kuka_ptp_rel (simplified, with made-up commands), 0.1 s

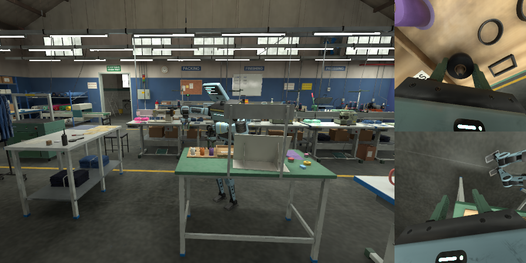R joints 121 52 -92 114 96 -92 -13, 454 -238 182, 0 0 -100, -97 26 0, 56. L joints 103 45 -94 118 78 -83 -104, 422 184 49, 0 0 -100, 5 -100 0, 55. Torso joints 434. Base. Camera 1648 1668 627, -57 -80 -21, -81 58 1

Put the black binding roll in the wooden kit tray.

L: PTP_REL {A1 -0.54, A2 -0.14, A3 -0.29, A4 -0.40, A5 -0.62, A6 0.47, A7 -0.12}
L: GRIP(52.5)
